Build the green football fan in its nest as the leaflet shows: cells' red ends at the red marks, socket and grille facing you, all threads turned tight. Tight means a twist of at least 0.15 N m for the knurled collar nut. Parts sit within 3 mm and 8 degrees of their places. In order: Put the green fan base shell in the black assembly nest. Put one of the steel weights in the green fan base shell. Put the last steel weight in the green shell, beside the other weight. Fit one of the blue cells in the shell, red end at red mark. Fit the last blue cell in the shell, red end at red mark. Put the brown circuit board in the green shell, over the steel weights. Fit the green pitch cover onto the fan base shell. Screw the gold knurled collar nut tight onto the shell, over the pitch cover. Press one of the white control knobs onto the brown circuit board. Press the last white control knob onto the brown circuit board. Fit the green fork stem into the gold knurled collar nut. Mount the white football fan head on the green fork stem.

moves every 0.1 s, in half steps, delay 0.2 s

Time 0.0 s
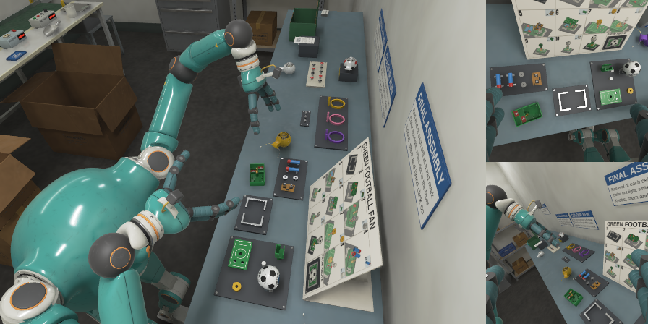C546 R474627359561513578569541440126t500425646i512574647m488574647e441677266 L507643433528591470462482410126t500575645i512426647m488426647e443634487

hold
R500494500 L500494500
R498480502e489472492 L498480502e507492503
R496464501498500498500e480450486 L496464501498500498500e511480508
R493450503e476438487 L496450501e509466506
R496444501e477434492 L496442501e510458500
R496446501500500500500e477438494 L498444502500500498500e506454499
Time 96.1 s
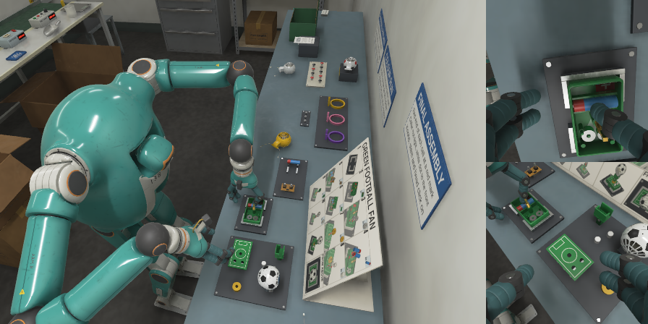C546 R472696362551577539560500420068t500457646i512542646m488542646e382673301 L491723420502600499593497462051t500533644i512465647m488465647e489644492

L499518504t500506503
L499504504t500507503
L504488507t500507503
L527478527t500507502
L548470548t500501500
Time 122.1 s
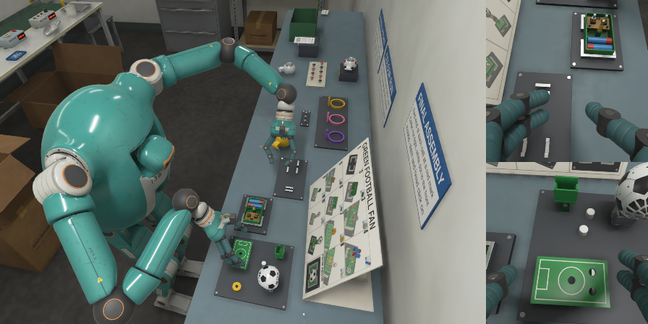C546 R486721373560579486486493401104t500439646i512560647m488560647e413691319 L521708451488582443402500521037t500528645i512474647m488473647e477644536

R500520498
R500510498
hold
hold
hold
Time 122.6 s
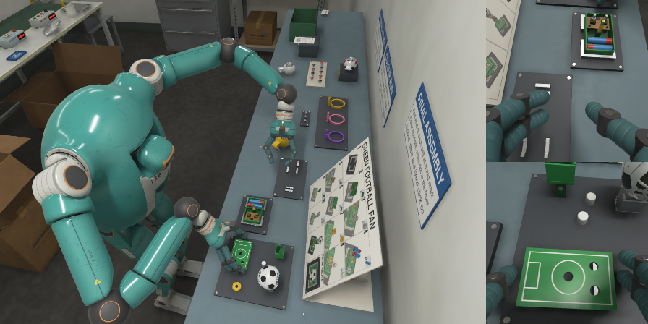C546 R485728372560579486486493401104t500439646i512560647m488560647e410693319 L521707451488582443402500521037t500528645i512474647m488473647e477644536

Rt500506500i500492500m500492500
Ri500490500m500490500
Ri500496500m500496500
Rt500498500i500496500m500496500
Rt500501500i500499500m500499500
R500500500t500505501i500496500m500496500
Rt500511501i500493500m500492500
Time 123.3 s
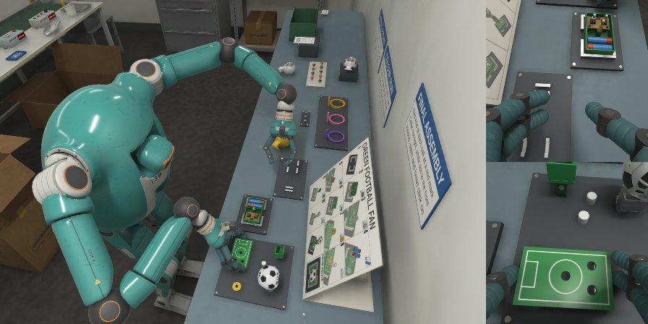C546 R485728372560579486486493401095t500442646i512553647m488554647e410693319 L521708451488582443402500521037t500528645i512474647m488473647e477644536

Ri500493500
R500490502t500510500i500493500m500490500
R500472502i500495500m500488500
R506452519t500509500i500496500m500487500
R515438546m500488500e575468522
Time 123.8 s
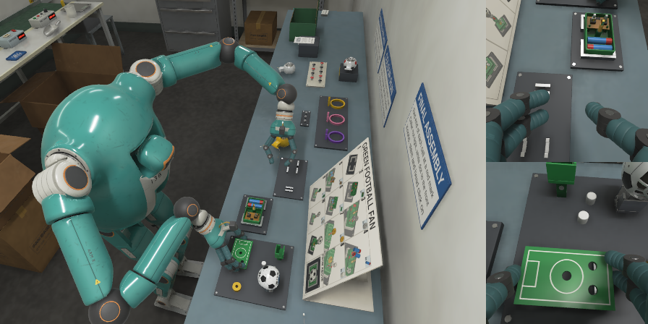C546 R485727372560579486486493401087t500445646i512545647m488553647e410693319 L521708451488582443402500521037t500528645i512474647m488473647e477644536

R521438573t500506500i500501500m500490500e607446535
R526452586498500500500t500504500i500502500m500491500e614436550
R528470594t500503500i500504500m500492500e607438564
R529482598t500503500m500493500e597440574
R526498597t500503500i500503500m500494500e583446577
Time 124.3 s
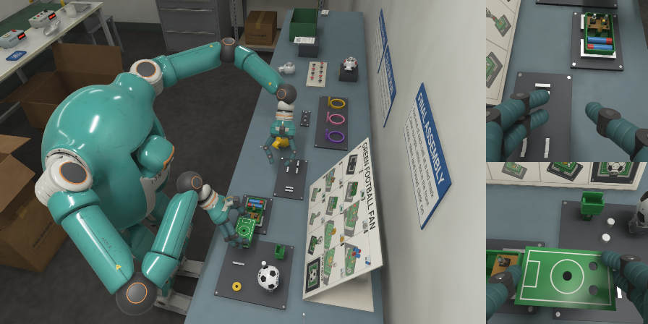C546 R489713386560579485486492401086t500445645i512543647m488553646e430683326 L521708451488582443402500521037t500528645i512474647m488473647e477644536

R524512587e564454573
R519518565t500503501i500502500m500495501e542468556
R510520535e522482532
R503518514e507494513
Rt500504500m500493500
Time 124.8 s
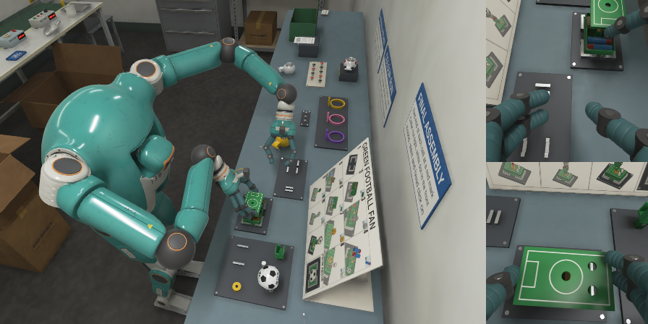C546 R496713410560579485486492401089t500444645i512547647m488553646e451669345 L521707451488582443402500521037t500528645i512474647m488473647e477644536

Rt500507500i500497500m500491500
R500502500t500509500i500496500m500489500
hold
R500500498t500507501i500498500m500491501
R499500496500498500500t500505501i500501500m500493501
